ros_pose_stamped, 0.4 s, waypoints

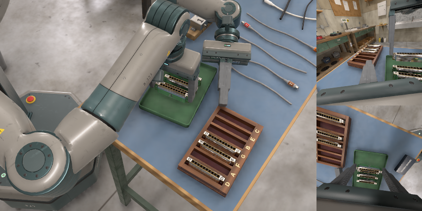R 625 -177 69, 6 13 -99, -93 38 -1, 99. L 763 -184 38, -4 -95 -31, -100 5 -1, 0. Camera 627 -688 745, -4 56 -83, 100 7 0
right_pose: {position: {x: 0.6253, y: -0.1770, z: 0.0688}, orientation: {x: -0.558, y: 0.827, z: 0.038, w: 0.062}}
right_gripper: {position: 0.0991}
left_pose: {position: {x: 0.7629, y: -0.1843, z: 0.0381}, orientation: {x: 0.559, y: -0.587, z: 0.407, w: 0.422}}
left_gripper: {position: 0.0000}

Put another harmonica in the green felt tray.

right_pose: {position: {x: 0.6253, y: -0.1767, z: 0.0381}, orientation: {x: -0.558, y: 0.827, z: 0.038, w: 0.062}}
right_gripper: {position: 0.0881}
left_pose: {position: {x: 0.7634, y: -0.1836, z: 0.0336}, orientation: {x: 0.561, y: -0.591, z: 0.404, w: 0.417}}
left_gripper: {position: 0.0003}
